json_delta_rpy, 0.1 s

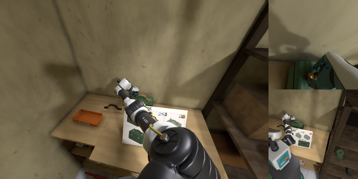R 476 -662 946, 0 0 -100, -13 -99 0, 6, tips 14 31 124, 15 62 125, 7 44 74, -10 40 65, -21 39 59. Base. Head -54 37. Camera 43 -77 1568, 46 -65 -60, -81 -58 0

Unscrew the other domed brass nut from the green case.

{"arm": {"rotation": {"roll": 0.1, "pitch": 0.0, "yaw": 5.8}, "grip": 0.00, "thumb": {"thumb_x": 0.0, "thumb_y": 1.7, "thumb_z": -0.6}, "index": {"index_x": 0.1, "index_y": -1.7, "index_z": -0.7}}}
